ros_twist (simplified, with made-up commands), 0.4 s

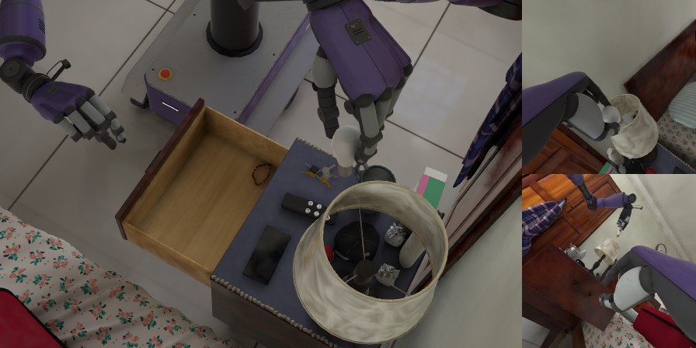R 709 14 147, 17 85 -50, -1 51 86, 13, tips 26 54 218, 37 110 219, 3 76 130, -17 70 116, -37 69 104. L 738 642 807, 27 21 -94, -40 -86 -31, 30, tips 26 -46 217, 26 -125 219, 11 -79 110, -18 -75 98, -39 -73 89. Camera 1349 753 1901, -39 -17 -90, -49 87 5

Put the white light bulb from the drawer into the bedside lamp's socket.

right_twist: {linear: {x: 0.000, y: 0.000, z: 0.000}, angular: {x: 0.00, y: 0.00, z: 0.00}}
right_gripper: {position: 0.013}
right_thumb: {thumb_x: 0.000, thumb_y: 0.000, thumb_z: 0.000}
right_index: {index_x: 0.000, index_y: 0.000, index_z: 0.000}
right_middle: {middle_x: 0.000, middle_y: 0.000, middle_z: 0.000}
right_ring: {ring_x: 0.000, ring_y: 0.000, ring_z: 0.000}
right_little: {little_x: 0.000, little_y: 0.000, little_z: 0.000}
left_twist: {linear: {x: 0.062, y: 0.203, z: -0.016}, angular: {x: -0.06, y: -0.11, z: 0.67}}
left_gripper: {position: 0.015}
left_thumb: {thumb_x: 0.000, thumb_y: 0.000, thumb_z: 0.000}
left_index: {index_x: 0.000, index_y: 0.000, index_z: 0.000}
left_middle: {middle_x: 0.000, middle_y: 0.000, middle_z: 0.000}
left_ring: {ring_x: 0.000, ring_y: 0.000, ring_z: 0.000}
left_little: {little_x: 0.000, little_y: 0.000, little_z: 0.000}
